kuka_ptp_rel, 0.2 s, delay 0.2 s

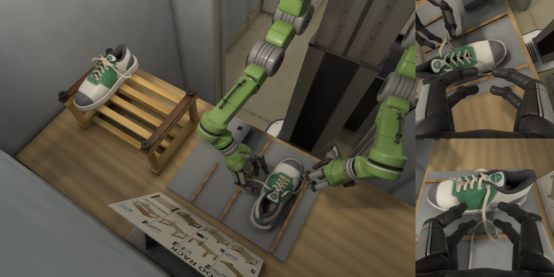R joints 3 -16 73 36 81 -115 39, 507 -49 90, 1 68 -74, 100 -2 0, 53, tips 19 -38 147, 18 31 147, -18 24 147, -18 -25 147. L joints 4 -42 83 67 81 -134 32, 416 98 128, 3 -50 -87, -92 32 -22, 20, tips 18 18 131, 18 -18 131, -18 -18 131, -18 18 131. Torso joints 749. Base. Camera 880 50 1024, -39 -30 -87, -55 84 -4

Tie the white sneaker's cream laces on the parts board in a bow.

R: PTP_REL {A1 -0.23, A2 0.17, A3 -0.42, A4 -0.01, A5 -0.27, A6 0.50, A7 -0.26}
R: GRIP(52.8)
L: PTP_REL {A1 0.46, A2 -1.82, A3 -0.25, A4 0.94, A5 -1.62, A6 3.61, A7 4.11}
